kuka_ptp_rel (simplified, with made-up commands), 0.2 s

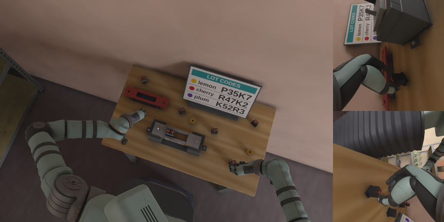R joints 17 67 -39 98 135 -72 -107, 350 -274 910, 35 31 -88, -58 81 6, 20, tips 12 17 104, 13 63 105, 5 36 63. L joints 38 58 -74 113 16 -55 53, 440 208 890, 40 30 -87, -67 74 -5, 19, tips 13 -17 105, 13 -62 105, 5 -36 62. Torso joints 368. Base. Camera 101 -62 2256, 27 10 -96, 32 -95 -1

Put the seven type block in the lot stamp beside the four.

R: GRIP(20.4)
L: PTP_REL {A1 -0.64, A2 -0.76, A3 -0.07, A4 -1.74, A5 -1.41, A6 1.37, A7 -0.13}
L: GRIP(9.4)
L: SET_thumb({thumb_x 0.0, thumb_y -3.6, thumb_z -1.0})
L: SET_index({index_x 0.5, index_y 3.7, index_z -0.5})
L: SET_middle({middle_x 0.0, middle_y -0.5, middle_z -1.1})
